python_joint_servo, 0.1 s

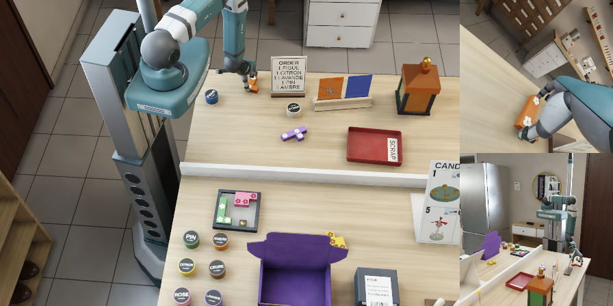R joints -72 79 106 -44 -17, 199 438 823, 18 -1 -98, 9 100 1, 49, tips 14 3 124, 15 90 125, 7 44 66. Torso joints 878. Base. Camera 648 -982 2373, -22 54 -81, 95 30 -6
arm.servo_j([-1.254, 1.387, 1.853, -0.772, -0.290])
arm.gripper.move(0.049)
arm.move_thumb(0.014, 0.003, 0.124)
arm.move_index(0.015, 0.090, 0.125)
arm.move_middle(0.007, 0.044, 0.066)
torso.move(0.878)
base.move(0.000, 0.000, 0.000)

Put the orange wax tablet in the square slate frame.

arm.servo_j([-1.227, 1.386, 1.850, -0.743, 0.029])
arm.gripper.move(0.034)
arm.move_thumb(0.015, 0.016, 0.125)
arm.move_index(0.016, 0.078, 0.126)
arm.move_middle(0.007, 0.044, 0.064)
